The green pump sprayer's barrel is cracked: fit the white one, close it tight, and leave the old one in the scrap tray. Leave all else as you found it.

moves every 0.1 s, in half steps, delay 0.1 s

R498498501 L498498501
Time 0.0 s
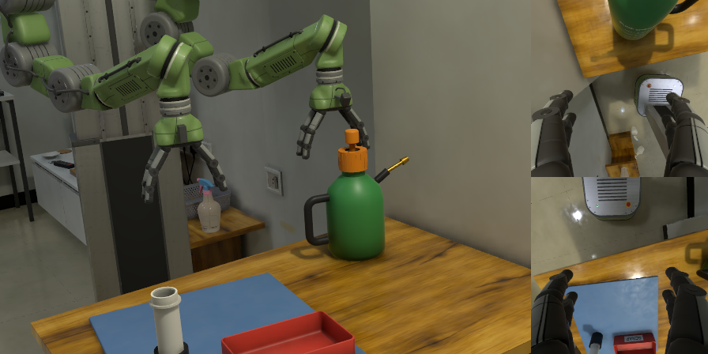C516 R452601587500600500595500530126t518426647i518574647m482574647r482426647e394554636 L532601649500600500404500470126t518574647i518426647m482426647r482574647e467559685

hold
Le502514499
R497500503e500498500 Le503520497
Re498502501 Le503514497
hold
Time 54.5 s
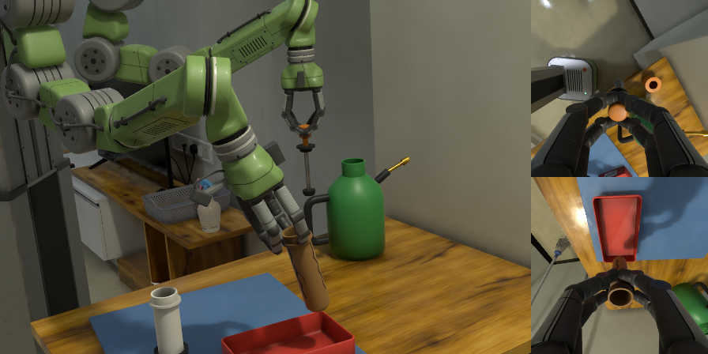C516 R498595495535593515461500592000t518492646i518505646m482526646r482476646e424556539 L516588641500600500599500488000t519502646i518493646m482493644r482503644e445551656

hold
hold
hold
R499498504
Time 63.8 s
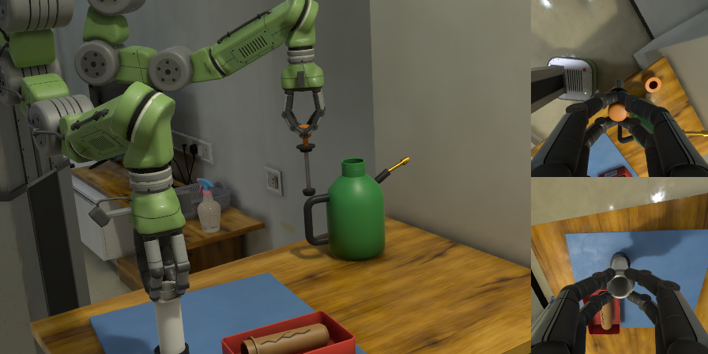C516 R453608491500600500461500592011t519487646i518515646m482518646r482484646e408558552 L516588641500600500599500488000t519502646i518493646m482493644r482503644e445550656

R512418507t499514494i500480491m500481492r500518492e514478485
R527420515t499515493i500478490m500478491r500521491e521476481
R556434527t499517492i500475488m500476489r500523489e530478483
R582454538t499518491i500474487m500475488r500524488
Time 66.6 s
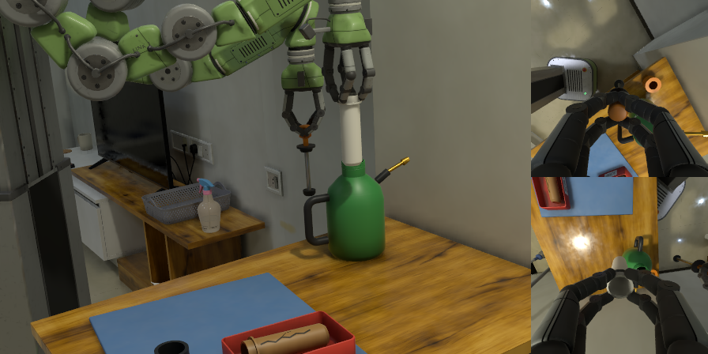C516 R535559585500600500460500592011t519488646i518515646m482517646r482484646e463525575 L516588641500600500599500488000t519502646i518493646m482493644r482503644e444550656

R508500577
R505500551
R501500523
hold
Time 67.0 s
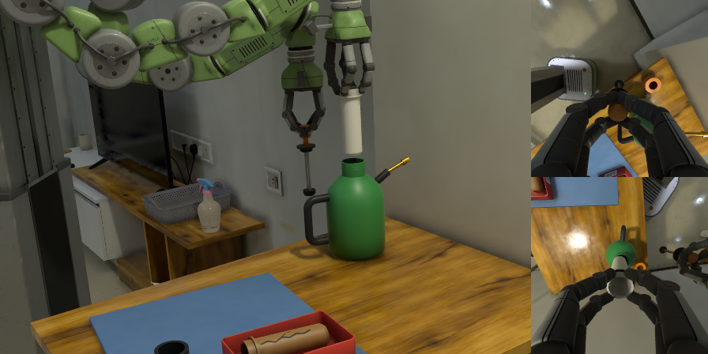C516 R537560602500600500460500592011t519488646i518515646m482517646r482484646e467524583 L516588642500600500599500488000t519502646i518493646m482493644r482503644e444550656

R497498497
hold
hold
Rt499517492i501474487m501475489r501524489
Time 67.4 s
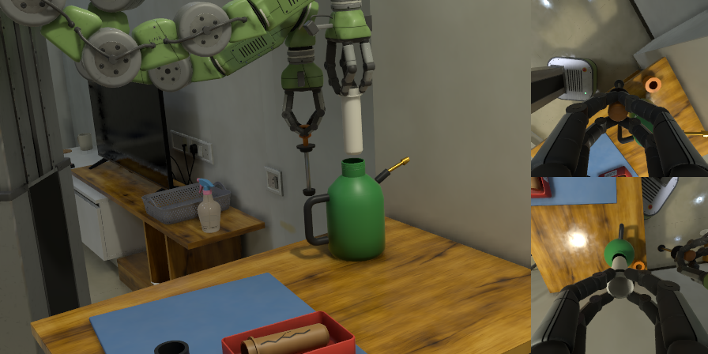C516 R537560603500600500460500592011t519488646i518515646m482517646r482484646e467525584 L516588641500600500599500488000t519502646i518493646m482493644r482503644e444550656

hold
R495498497i501474487m501475489r501524489
R494498495i501474487m501475489r501524489
Ri501474487m501475489r501524489
Ri501474487m501475489r501524489
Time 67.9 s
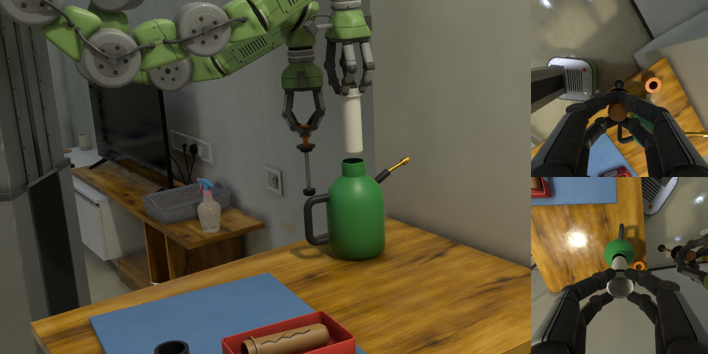C516 R537559602500600500460500592011t519488646i518515646m482517646r482484646e467525583 L516588642500600500599500488000t519502646i518493646m482493644r482503644e444550656

Ri501474487m501475489r501524489
Ri501474487m501475489r501524489
R497504497i501474487m501475489r501524489
R496514495499500502500i501474487m501475489r501524489
R496522495499500504500i501474487m501475489r501524489
R497522497i501474487m501475489r501524489
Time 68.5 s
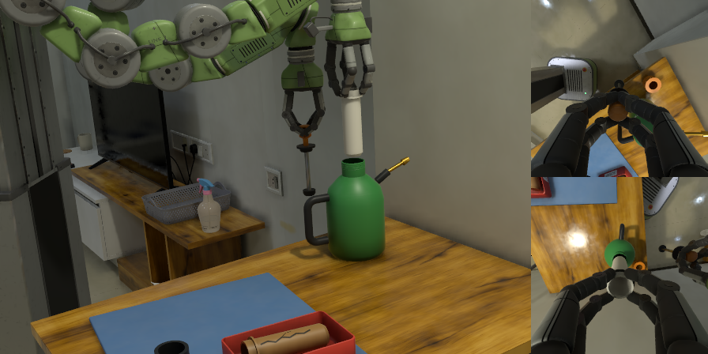C516 R537561602500600500460500592011t519488646i518515646m482517646r482484646e467525583 L516588642500600500599500488000t519502646i518493646m482493644r482503644e444550656

R497526497i502474487m502475489r502524489e499514496
R495530497i502474487m502475489r502524489e497516497
R496542499i502474487m502475489r502524489e495522497
R496560499i502474487m502475489r502524489e493532498
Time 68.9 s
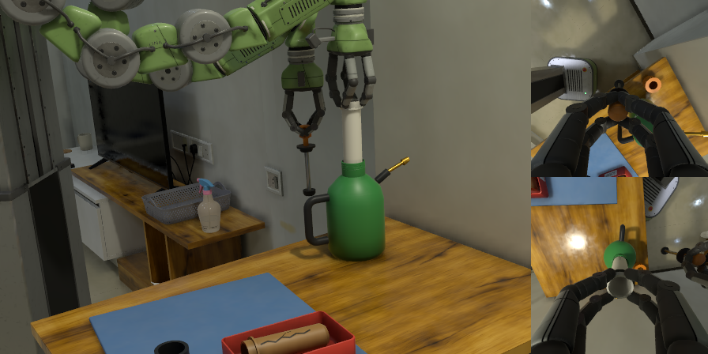C516 R537567602498600500460499592011t519488646i518515646m482517646r482484646e467528583 L516588642500600500599500488000t519502646i518493646m482493644r482503644e444550656

R496574499i502474487m502475489r502524489e491540497
R498580499i502474487m502475489r502524489
R498574499i502474487m502475489r502524489
R498564499i502474487m502475489r502524489
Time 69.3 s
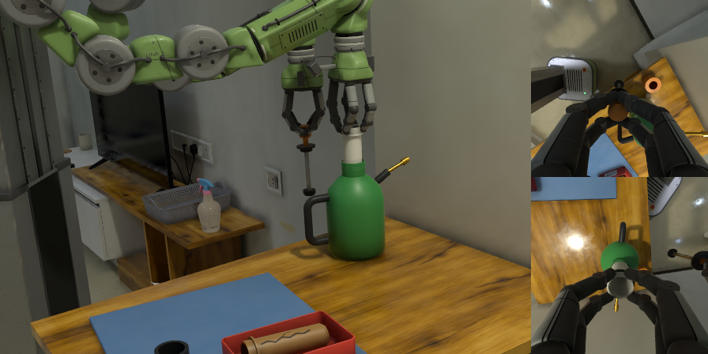C516 R537581602498600500460499592011t519488646i518515646m482517646r482484646e465536583 L516588642500600500599500488000t519502646i518493646m482493644r482503644e444550656

R496550499i502474487m502475488r502524489
R495536497i502474487m502475488r502524489
R495522497i502474487m502475489r502524489
R498510499i502474487m502475489r502524489
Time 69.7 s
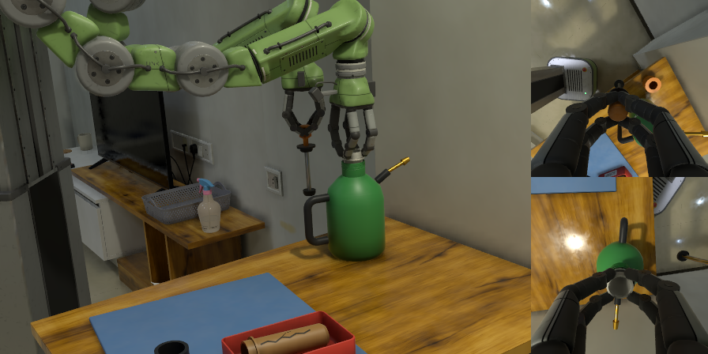C516 R537593602498600500460499592011t519488646i518515646m482517646r482484646e464543582 L516588642500600500599500488000t519502646i518493646m482493644r482503644e444550656

Ri502474487m502475489r502524489
Ri502474487m502475489r502524489
Ri502474487m502475489r502524489
R498498499t498517492i502474487m502475489r502524489
Ri502474487m502475489r502524489
Ri502474487m502475489r502524489
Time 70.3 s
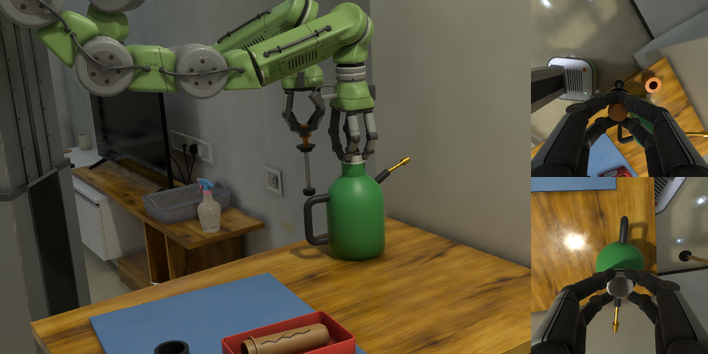C516 R537594602498600500460500592011t519488646i518515646m482517646r482484646e464543582 L516588642500600500599500488000t519502646i518493646m482493644r482503644e444550656

Ri502474487m502475488r502524489
Rt499517492i502474487m502475488r502524489
Ri502474487m502475488r502524489
Ri502474487m502475489r502524489 Li500533478
Ri502474487m502475489r502524489 Lt499478485i500532478m500528482r500472480
Rt499512495i501481492m501482493r501517493
Rt500504498i500494498m500494498r500505498 Li500533478
R495502497t500499500i500501500m500501500r500499500
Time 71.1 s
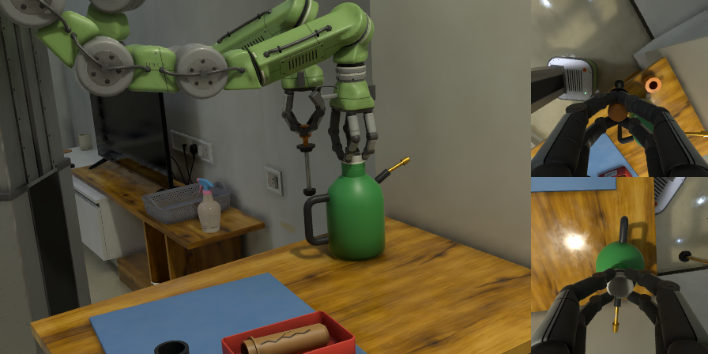C516 R537594602498600500460499592011t519488646i518515646m482518646r482484646e464543582 L516588642500600500599500488000t519502645i518493646m482493644r482503644e444550656

Rt500499500i500501500m500501500r500499500 Lm500529482
Rt500499500i500502500m500501500r500499500 Lt500477486r500471481
Rt500498500i500502500m500502500r500498500
Rt500492500i500507500m500506500r500494500
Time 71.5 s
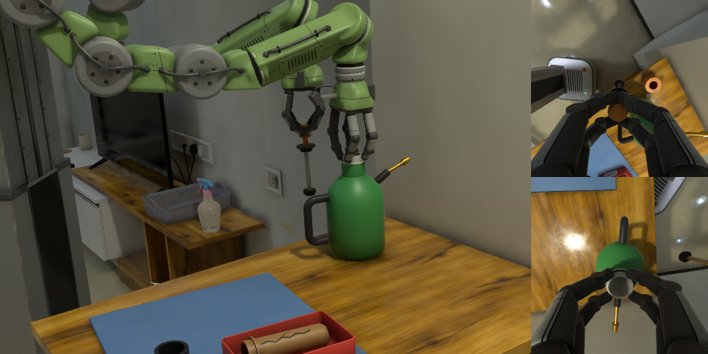C516 R537594602498600500460499592016t519485647i518517646m482520646r482482646e464544582 L516588642500600500599500488000t519502645i518493646m482493644r482503644e444550656

Rt499484499i500514500m500514500r500486500 Lt499477485r500471480
Rt499481499i500521499m500522500r500478500
Rt499488500i500514500m500513501r500485501
Ri500506500m500504500r500495500
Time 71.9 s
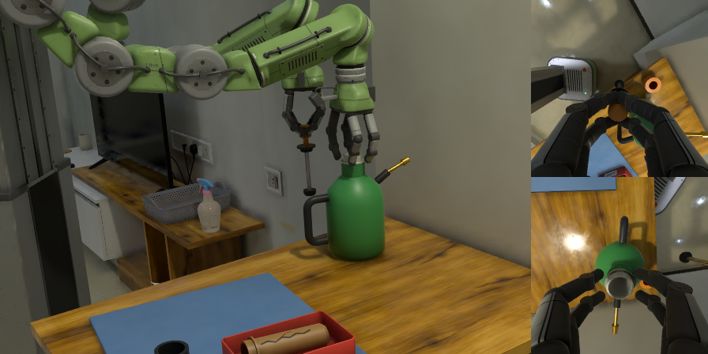C516 R537594602498600500460499592048t518468646i518532646m482535646r482466646e464544582 L516588642500600500599500488000t519502645i518493646m482493644r482503644e444550656

Rm500497500r500502500
Rm500496500r500503500
Ri500499500
R498492499
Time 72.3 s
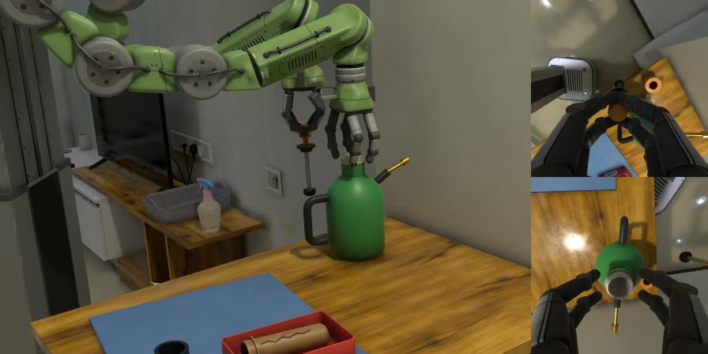C516 R537594602498600500460499592053t518466646i518535646m482535646r482465646e464544582 L516588642500600500599500488000t519502645i518493646m482493644r482503644e444550656

R495474497503502495500 L498496499
R486460494503502491500
R454460486504504486500
R424470477506504484500 L498496494
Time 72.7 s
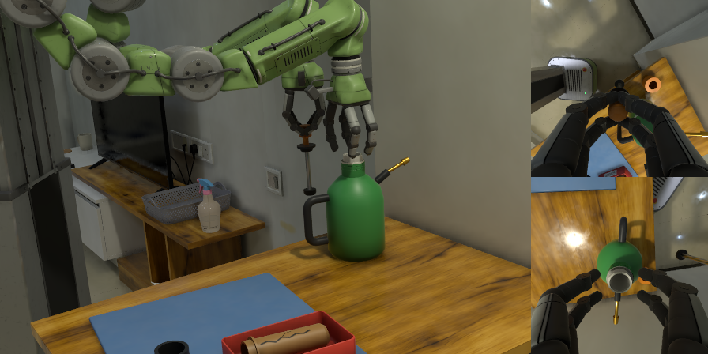C516 R536589601503600501461500592053t518466646i518534646m482534647r482466646e462544582 L516588642500600500599500488000t519502645i518493646m482493644r482503644e444550656

R404484470507506481500 L508492477
R397496468507506481500 L518482455
R399516470507506481500 L529464435499500498500
R415536473507506481500 L535444427498500494500
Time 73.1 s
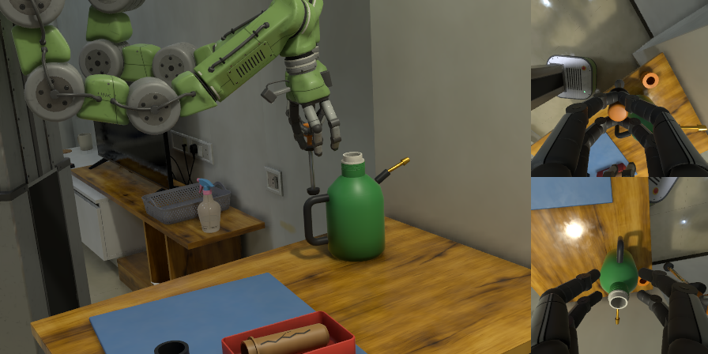C516 R517586596517598506465500594053t518466646i518534646m482534647r482466646e442557576 L519586636500600500599500488000t519502645i518493646m482493644r482503644e447548655

R454560485507506481500 L533422436497500490500
R488574495506506484500 L524410449496500487500
R507564504505504488500 L518412461493500483500
R508544506504502493500 L513422467490500482500
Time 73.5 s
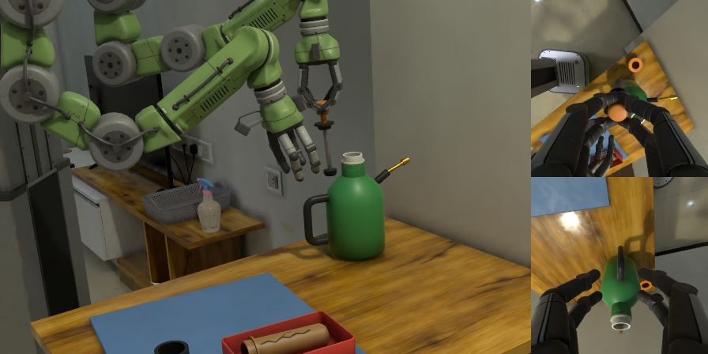C516 R510598593530595510469500595053t518466646i518534646m482534647r482466646e425571571 L526570623507600498599493488000t519502645i518493646m482493644r482503644e454539649

R504520505501502496500 L512428471490500480500
L513430467492500479500
L518444457498500492500
L526462448502500508500
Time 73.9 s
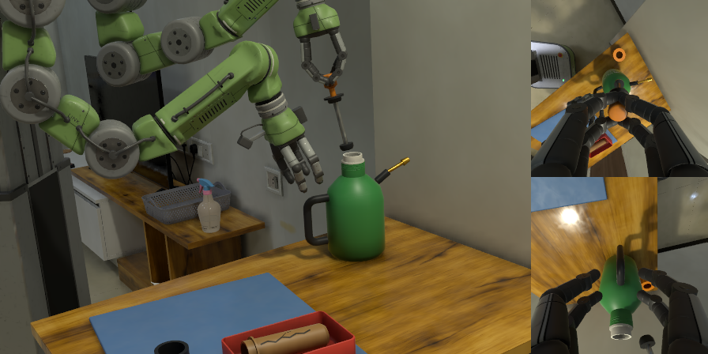C516 R511602594533594510470500596053t518466646i518534646m482534647r482466646e422575571 L530556616520598492597479489000t519502645i518493646m482493644r482503644e455534647

R499500498 L532480440508500521500
L534492440510500526500
L527496450509500522500
L516496468506500515500
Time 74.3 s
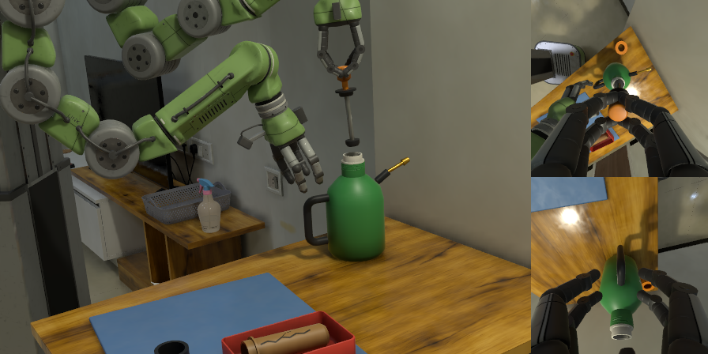C516 R511602594533594510470500596053t518466646i518534646m482534647r482466646e422575571 L536552605505600498599495488000t519502645i518493646m482493644r482503644e467520638

L502496485
L495496497501500502500
hold
hold
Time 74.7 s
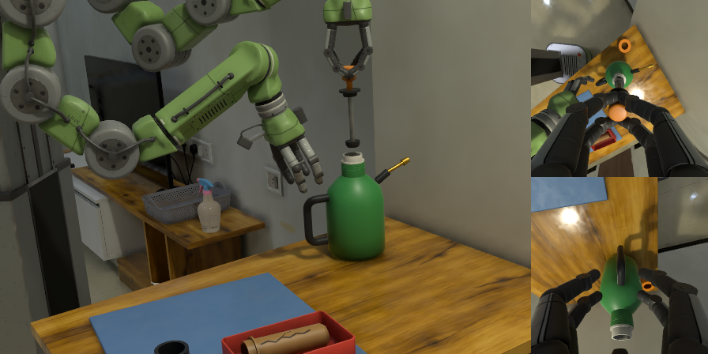C516 R511602594533594510470500595053t518466646i518534646m482534647r482466646e422575571 L537552602500600501599500488000t519502645i518493646m482493644r482503644e472514634

hold
hold
R502500499
L498498501
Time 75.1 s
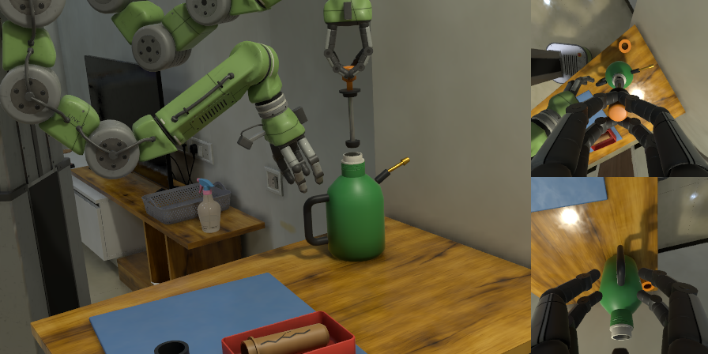C516 R511602594533594510470500595053t518466646i518534646m482534647r482466646e422575571 L538552602500600500599500488000t519502645i518493646m482493644r482503644e472514634

hold
hold
R498500501
hold
hold
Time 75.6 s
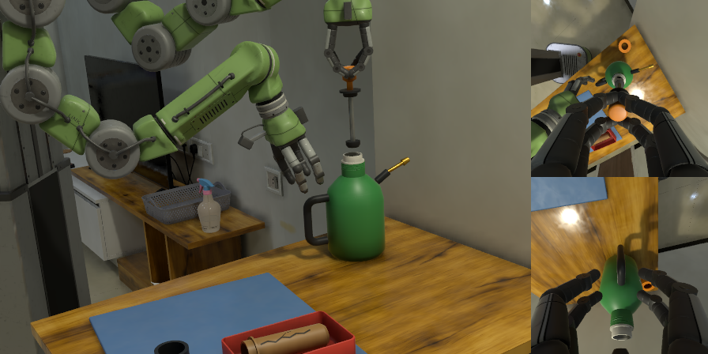C516 R512602594533594510470500595053t518466646i518534646m482534647r482466646e422575571 L538552602500600500599500488000t519502645i518493646m482493644r482503644e472514634

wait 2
L496498501
hold
L494498502
hold
L494498502
hold
